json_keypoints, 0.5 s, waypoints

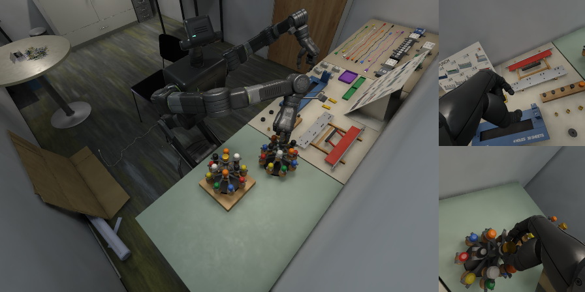R 563 7 216, 0 0 -100, 36 -93 0, 20, tips 14 29 124, 24 64 126, 6 66 126, -10 43 56, -22 42 51. L 400 399 278, 3 -20 -98, -99 -15 0, 21, tips 15 -22 124, 15 -72 126, 6 -43 74, -10 -40 66, -21 -39 59. Base. Camera 789 -553 913, -46 40 -80, 71 70 -6
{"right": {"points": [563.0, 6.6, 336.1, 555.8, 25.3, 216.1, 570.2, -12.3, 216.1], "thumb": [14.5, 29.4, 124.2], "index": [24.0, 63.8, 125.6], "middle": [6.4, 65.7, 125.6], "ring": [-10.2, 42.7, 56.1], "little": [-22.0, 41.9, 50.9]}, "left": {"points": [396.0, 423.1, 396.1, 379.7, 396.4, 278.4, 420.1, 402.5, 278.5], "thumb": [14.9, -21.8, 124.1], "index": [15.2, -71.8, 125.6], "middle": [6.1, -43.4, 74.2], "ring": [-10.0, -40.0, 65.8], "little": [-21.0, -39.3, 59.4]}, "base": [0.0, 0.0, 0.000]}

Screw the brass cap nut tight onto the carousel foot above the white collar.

{"right": {"points": [561.9, 5.9, 335.8, 538.6, 11.6, 215.8, 584.9, -0.6, 215.8], "thumb": [14.9, 24.5, 124.5], "index": [24.3, 66.6, 125.9], "middle": [6.3, 69.6, 125.7], "ring": [-10.2, 41.7, 57.1], "little": [-21.3, 41.2, 51.5]}, "left": {"points": [395.1, 422.1, 396.6, 379.1, 395.4, 279.0, 419.0, 401.4, 279.1], "thumb": [15.0, -22.1, 124.1], "index": [15.1, -71.5, 125.6], "middle": [6.6, -43.9, 74.3], "ring": [-10.0, -40.0, 65.7], "little": [-21.5, -39.3, 58.8]}, "base": [-0.1, 0.0, 0.000]}
